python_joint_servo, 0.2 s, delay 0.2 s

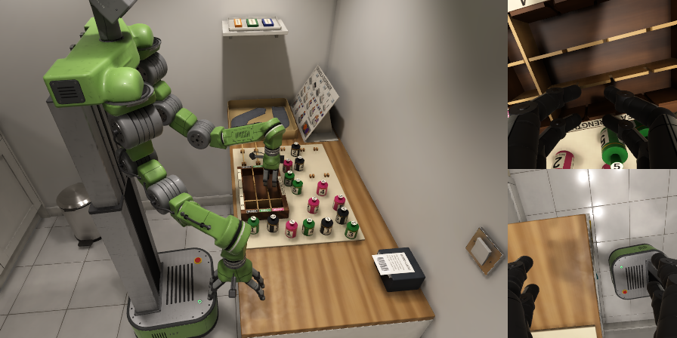R joints 55 -23 83 49 124 142 -101, 311 -525 133, 0 0 -100, -98 17 0, 126, tips 18 -74 147, 18 74 147, -18 74 147, -18 -74 147. L joints -27 16 30 65 123 144 41, 521 -29 94, 0 0 -100, 33 94 0, 24, tips 18 20 147, 18 -20 146, -18 -20 146, -18 20 146. Torso joints 794. Base. Camera 277 -1020 992, 13 76 -63, 99 -17 0
right.servo_j([0.960, -0.394, 1.455, 0.861, 2.172, 2.485, -1.757])
right.gripper.move(0.126)
right.move_thumb(0.018, -0.074, 0.147)
right.move_index(0.018, 0.074, 0.147)
right.move_middle(-0.018, 0.074, 0.147)
right.move_ring(-0.018, -0.074, 0.147)
left.servo_j([-0.473, 0.287, 0.524, 1.129, 2.155, 2.507, 0.718])
left.gripper.move(0.024)
left.move_thumb(0.018, 0.020, 0.147)
left.move_index(0.018, -0.020, 0.146)
left.move_middle(-0.018, -0.020, 0.146)
left.move_ring(-0.018, 0.020, 0.146)
torso.move(0.794)
base.move(0.000, 0.000, 0.000)

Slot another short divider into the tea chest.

right.servo_j([0.960, -0.391, 1.453, 0.860, 2.173, 2.483, -1.757])
left.servo_j([-0.342, 0.202, 0.654, 1.090, 2.128, 2.537, 0.264])
left.move_thumb(0.019, 0.020, 0.147)
